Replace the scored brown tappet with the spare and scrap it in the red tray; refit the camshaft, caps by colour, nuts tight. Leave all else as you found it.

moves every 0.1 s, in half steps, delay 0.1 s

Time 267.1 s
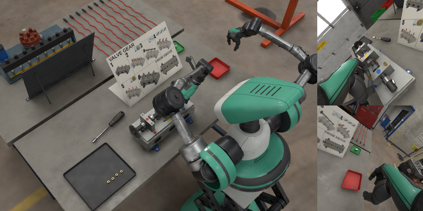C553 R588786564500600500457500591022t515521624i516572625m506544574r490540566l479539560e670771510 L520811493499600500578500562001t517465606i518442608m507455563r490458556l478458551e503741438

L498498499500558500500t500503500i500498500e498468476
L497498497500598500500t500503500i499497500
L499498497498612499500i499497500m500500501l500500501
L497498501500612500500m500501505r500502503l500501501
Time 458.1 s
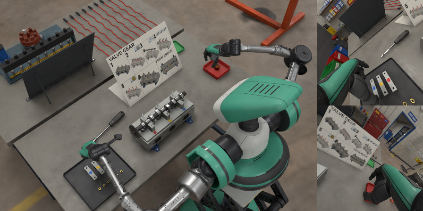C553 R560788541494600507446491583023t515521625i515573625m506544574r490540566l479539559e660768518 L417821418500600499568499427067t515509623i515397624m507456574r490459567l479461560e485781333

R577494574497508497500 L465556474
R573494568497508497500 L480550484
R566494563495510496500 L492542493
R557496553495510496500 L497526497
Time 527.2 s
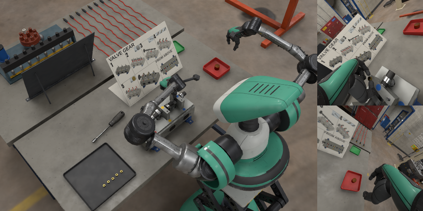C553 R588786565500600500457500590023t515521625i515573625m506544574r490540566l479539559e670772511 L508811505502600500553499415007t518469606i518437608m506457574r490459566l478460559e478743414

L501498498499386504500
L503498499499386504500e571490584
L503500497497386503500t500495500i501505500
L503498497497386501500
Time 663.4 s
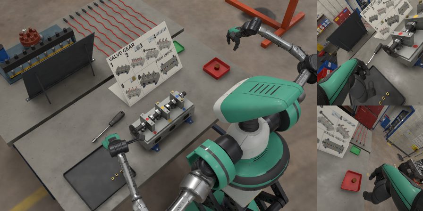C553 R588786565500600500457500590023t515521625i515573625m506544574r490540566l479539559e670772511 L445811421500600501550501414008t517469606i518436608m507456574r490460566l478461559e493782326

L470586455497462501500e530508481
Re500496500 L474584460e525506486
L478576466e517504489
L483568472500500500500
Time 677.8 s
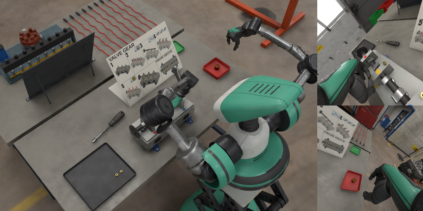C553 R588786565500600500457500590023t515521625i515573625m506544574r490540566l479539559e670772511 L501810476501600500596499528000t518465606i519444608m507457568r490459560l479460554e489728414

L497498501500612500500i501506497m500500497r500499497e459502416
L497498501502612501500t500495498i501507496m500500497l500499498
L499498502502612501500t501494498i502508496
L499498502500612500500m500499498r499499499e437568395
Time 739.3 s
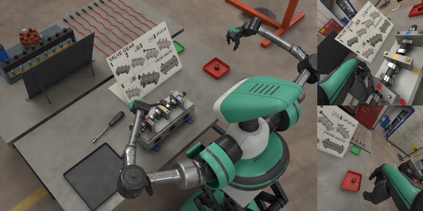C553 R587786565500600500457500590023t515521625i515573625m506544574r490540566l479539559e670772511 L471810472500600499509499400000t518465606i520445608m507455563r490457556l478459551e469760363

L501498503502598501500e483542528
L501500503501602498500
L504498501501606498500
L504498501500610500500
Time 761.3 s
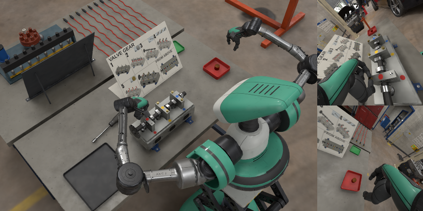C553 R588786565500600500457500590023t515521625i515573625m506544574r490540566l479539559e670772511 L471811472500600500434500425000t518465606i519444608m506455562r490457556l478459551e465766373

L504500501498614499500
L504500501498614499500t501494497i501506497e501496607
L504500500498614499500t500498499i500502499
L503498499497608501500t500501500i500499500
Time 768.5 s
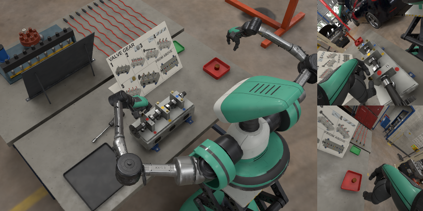C553 R588786565500600500457500590023t515521625i515573625m506544574r490540566l479539559e670772511 L471811472500600499429499430008t518469606i518436608m507456573r490459563l478461558e465765378

L500498500502414501500t500497500i501505499r500501503
L502498501503454499500t500496500
Lt500496500i501505500r500501501
L500500500500504500500t500502500i501505500
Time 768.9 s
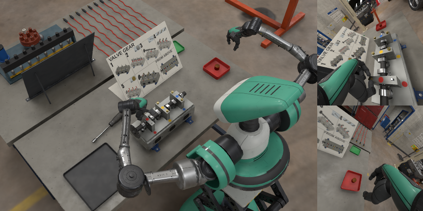C553 R588786565500600500457500590023t515521625i515573625m506544574r490540566l479539559e670772511 L471811472500600500470500405003t518467607i519441608m507456574r490459566l479461560e467764366

L500500500499516502500i500505500
L502500501500542500500i500505500
L502500501500564500500t500497499i500502499
L500500500500576500500t500492497i501506496m500500498r500500497l500500498e489498552
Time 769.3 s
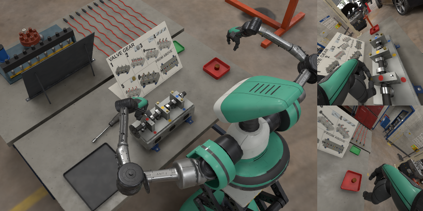C553 R588786565500600500457500590023t515521625i515573625m506544574r490540566l479539559e670772511 L471811472500600500445500417002t518468606i519445608m507456574r490460566l479461560e466765371

L500498500500566500500t501491496i502506495r500500498
L500498500t500496498i501503497
L500500500500502500500t499501500i499496499m499500501r500500501l500500501
L501500498500492500500t499503501i499493500m499500502r500500502
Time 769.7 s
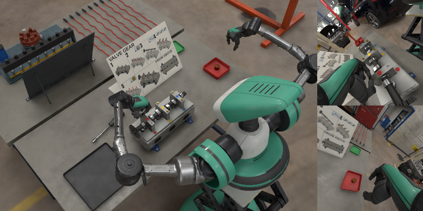C553 R587786565500600500457500590023t515521625i515573625m506544574r490540566l479539559e670772511 L471811472500600500424500435001t519466606i519443607m506456572r490460564l479461558e465765377

L500498500500494500500t499504501i499493500m500500502
Lt499503501l500500501
Lt499501500i499499500
hold
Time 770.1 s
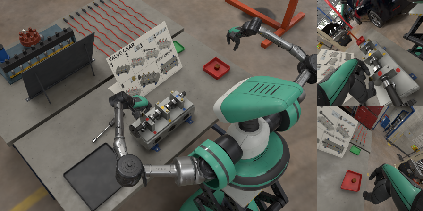C553 R588787566500600500457500590023t515521625i515573625m506544574r490540566l479539559e670772511 L471811472500600500426500433008t517470607i518436608m506456574r490460566l479461560e465765377

L501500498
L501494498
L501478498
L495464492500492500500
L485462467500466500500
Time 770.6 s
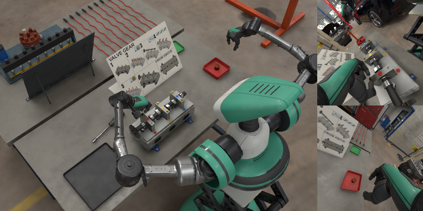C553 R588786565500600500457500590023t515521625i515573625m506544574r490540566l479539559e670772511 L471808472500600500426500433008t517470607i518437608m506456574r490460566l479461560e465764375

L472468438500442500500
L463478416500432500500
L457488405500430500500
L454496401500430500500
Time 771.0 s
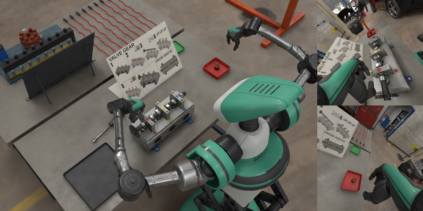C553 R588786565500600500457500590023t515521625i515573625m506544574r490540566l479539559e670772511 L464802458500600500460500408008t517470607i518437608m506456574r490460566l479461560e471769353

L454500401498432499500
L455506402498432499500
L457514403498430499500e562556431
L460536408498430499500e563558440
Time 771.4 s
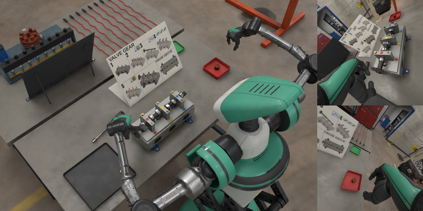C553 R588786565500600500457500590023t515521625i515573625m506544574r490540566l479539559e670772511 L454803437500600501511501401008t517470607i518437608m506456574r490460566l479461560e483780335

L464556420497430501500e561548452
L472580438497430501500e558534460
L480594456498436499500e549520467
L488598470498452499500e533508480
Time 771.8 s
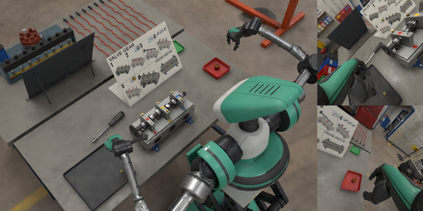C553 R588786565500600500457500590023t515521625i515573625m506544574r490540566l479539559e670772511 L447816421500600501559501420008t517470607i518437608m506456574r490460566l479461560e496789325

L491596478497470501500e525506486
L494586483e519504488
L494572487e511498493
L496558488500500500500e508500496
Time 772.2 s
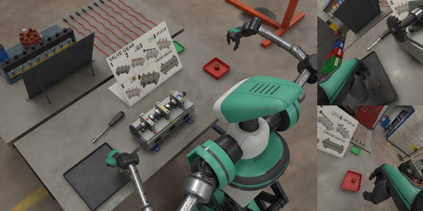C553 R588786565500600500457500590023t515521625i515573625m506544574r490540566l479539559e670772511 L445835416500600500573500432008t517470607i518437608m506456574r490460566l479461560e500789323

L497544490e504502500
L498526495
L498510499
L500504500
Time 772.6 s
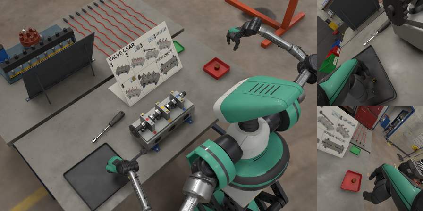C553 R588786565500600500457500590023t515521625i515573625m506544574r490540566l479539559e670772511 L444843415500600500573500432008t517470607i518437608m506456574r490460566l479461560e500789322

hold
hold
L504512500
L506526500
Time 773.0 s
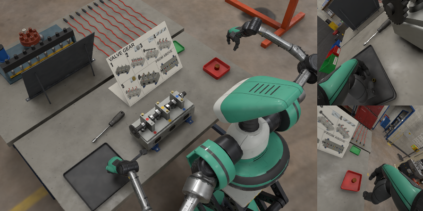C553 R588786565500600500457500590023t515521625i515573625m506544574r490540566l479539559e670772511 L444844415500600500573500432008t517470607i518437608m506456574r490460566l479461560e500789322

L504526500
L500518500
L502510501
hold
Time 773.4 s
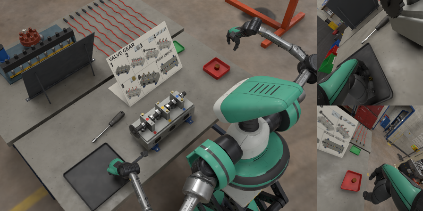C553 R588786565500600500457500590023t515521625i515573625m506544574r490540566l479539559e670772511 L445849415500600500573500432008t517470607i518437608m506456574r490460566l479461560e500789323

hold
Lt500497500i500503500
Lt501495500i501505500
hold
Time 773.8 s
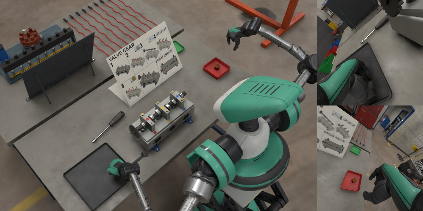C553 R588786565500600500457500590023t515521625i515573625m506544574r490540566l479539559e670772511 L445849415500600500573500432004t517467607i518439608m506456574r490460566l479461560e500789323

Lt500497500i500505500
Li500505500
Lt500501500i500501500
Lt500500498i500501498m500500499r500500499l500500499
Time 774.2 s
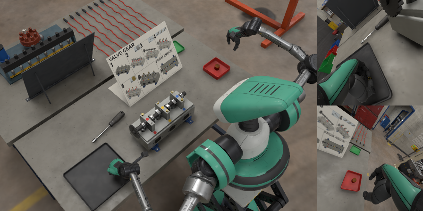C553 R588786565500600500457500590023t515521625i515573625m506544574r490540566l479539559e670772511 L445849415500600500573500432001t517466607i518443608m506456574r490460566l479461560e500789323

Lt501498498i501502498m500500497r500500497l501500497
hold
Lt500497499i500504499m500500497r500500497l501499497
Lm500500497r500500497l501500497
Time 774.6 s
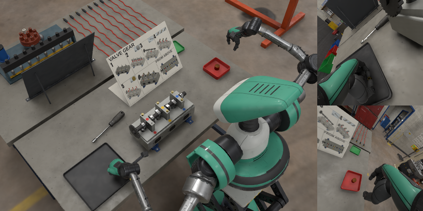C553 R588786565500600500457500590023t515521625i515573625m506544574r490540566l479539559e670772511 L445849415500600500573500432000t518465606i519444607m507456571r490460563l479461557e500789323

Lt500497499m500500497r500500497l500500498
Lm500500497r500500497l500500498
Lt501496499m500500497l500499498
Lm500500497r500499498
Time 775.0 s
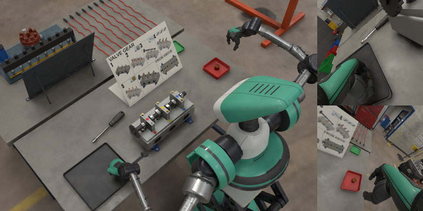C553 R588786565500600500457500590023t515521625i515573625m506544574r490540566l479539559e670772511 L445849415500600500573500432000t518465606i519444608m507456567r491460559l479460554e500789323

L498500499
hold
Li501504498m500499499r499499499l500499499
hold
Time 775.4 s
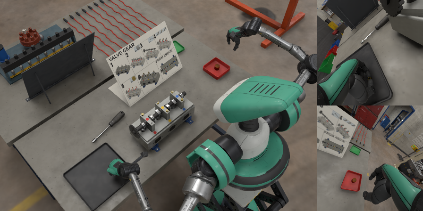C553 R588786565500600500457500590023t515521625i515573625m506544574r490540566l479539559e670772511 L445849415500600500573500432000t518465606i519444608m507456565r490459558l479460553e500789323

hold
L501496498t500494497i501506497r500499499
L500490500m500500499
L500486500r500499499l500499499
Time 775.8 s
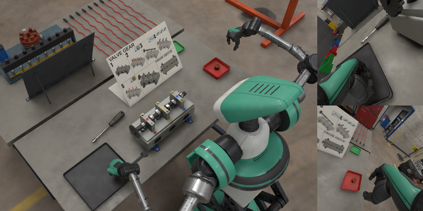C553 R588786565500600500457500590023t515521625i515573625m506544574r490540566l479539559e670772511 L445849415500600500573500432000t518465606i519444608m507455564r490458557l479459552e500789322

L500480500r500499499
L504468501e504508500
L504454506
L507436509
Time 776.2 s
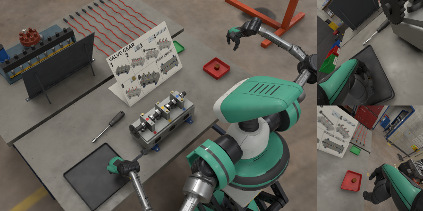C553 R588786565500600500457500590023t515521625i515573625m506544574r490540566l479539559e670772511 L446842415500600500573500432000t518465606i519444608m507455563r490457556l478458551e501790322

L508420512500496500500
L508408512498482499500e479496511
L512402513498464499500e464494521
L516402519498448499500e446482531
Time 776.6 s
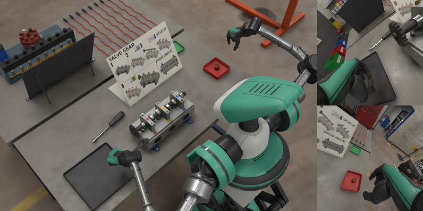C553 R588786565500600500457500590023t515521625i515573625m506544574r490540566l479539559e670772511 L448823418500600500582500443000t518465606i519444608m507455563r490457556l478458551e497789325

L522406526498438499500
L534418540498432499500
L545434555498432499500
L556456568497432501500
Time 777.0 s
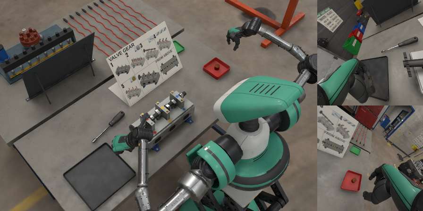C553 R588786565500600500457500590023t515521625i515573625m506544574r490540566l479539559e670772511 L455805426500600500599500487000t518465606i519444608m507455563r490457556l478458551e479777339

L564476575497432501500
L568490581498432499500e444400656
L568498581498432499500e475388659
L562498574497432501500e503390651
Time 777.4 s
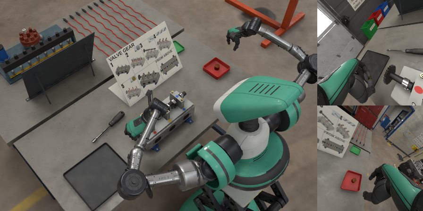C553 R587787565500600500457500590023t515521625i515573625m506544574r490540566l479539559e670772511 L469802442500600500593500536000t518465606i519444608m507455563r490457556l478458551e468756371

L559500571500432500500e523408639
L553504563500432500500e536424620
L544508553500434500500e545436602
L531518537500434500500e547448580
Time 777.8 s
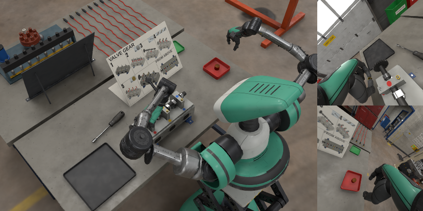C553 R588787565500600500457500590023t515521625i515573625m506544574r490540566l479539559e670772511 L481803456499600499565501576000t518465606i519444608m507455563r490457556l478458551e475739397

L518524522501438498500e553446558
L507520509503460499500e539462532
L501508503e515486510
L498504499e499500502
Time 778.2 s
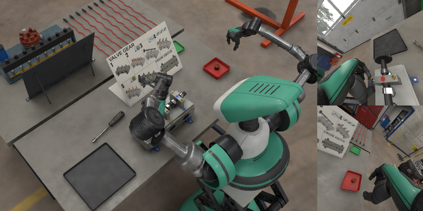C553 R588787566500600500457500590023t515521625i515573625m506544574r490540566l479539559e670772511 L484807459499600500540500592000t518465606i519444608m507455563r490457556l478458551e483731405

hold
hold
hold
L498506499i501508496
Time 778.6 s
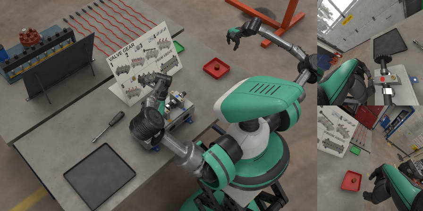C553 R588786565500600500457500590023t515521625i515573625m506544574r490540566l479539559e670772511 L483807459500600500540500592000t518465606i519444608m507455563r490457556l478458551e482731405

L496512499t501493497i502508495m500500499
L496514499
L498510499500506500500
L498506499500546500500e504492489
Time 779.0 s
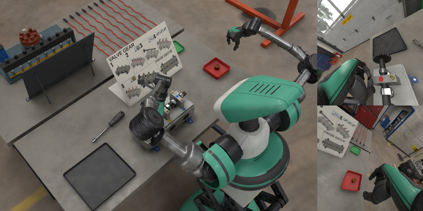C553 R588786565500600500457500590023t515521625i515573625m506544574r490540566l479539559e670772511 L483810459500600500542500591000t517465606i520444607m507455562r490457556l478458551e482732406

L498502499500588500500
L498500499500608500500
L498502499501614498500e472516427
L498502499501614498500e456544411
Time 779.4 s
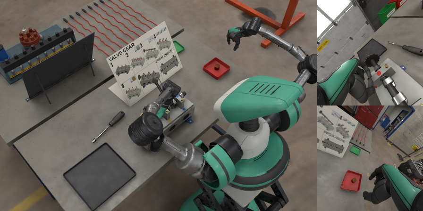C553 R588786566500600500457500590023t515521625i515573625m506544574r490540566l479539559e670772511 L483810459500600500587500550000t518465606i520445607m507455562r490457556l478458551e481731399

L500502500501614498500e449572398
L499502502500612500500e455586387
L500502500500612500500e469596382
L500502500501614498500
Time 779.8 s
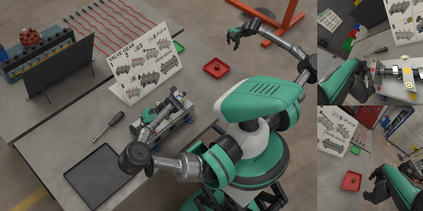C553 R588787565500600500457500590023t515521625i515573625m506544574r490540566l479539559e670772511 L482810459500600499595500469000t518465606i520444607m507455562r490457556l478458551e471743378

L500502500501614498500
L502502501503608499500
L502502501503604499500
L502502501503602499500
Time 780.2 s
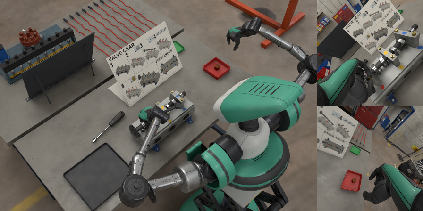C553 R588786565500600500457500590023t515521625i515573625m506544574r490540566l479539559e670772511 L482810460499600499533499406000t518465606i520444607m507455562r490457556l478458551e471765354

L500500500503600499500
L500500500501600498500
L500502500501600498500
L501502498501604496500
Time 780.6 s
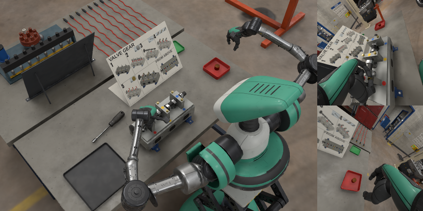C553 R588786565500600500457500590023t515521625i515573625m506544574r490540566l479539559e670772511 L483810460499600499469499405000t518465606i520444607m507455562r490457556l478458551e471767353

L501500498500608496500t502492497i500508496r500500499
L501500498499612497500e477476585
L502502501501614498500
L501502498501614498500e487480604
